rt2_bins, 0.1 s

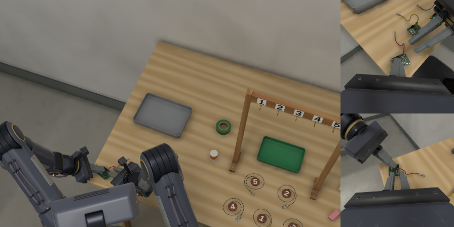R 381 213 811, 30 72 -63, 92 -39 -1, 15. L 389 275 782, 40 -54 -74, -80 -61 0, 0. Camera -290 -252 2486, 50 17 -85, 29 -96 -2

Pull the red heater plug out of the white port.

0 128 130 127 128 128 128 220 128 128 126 128 128 128 254
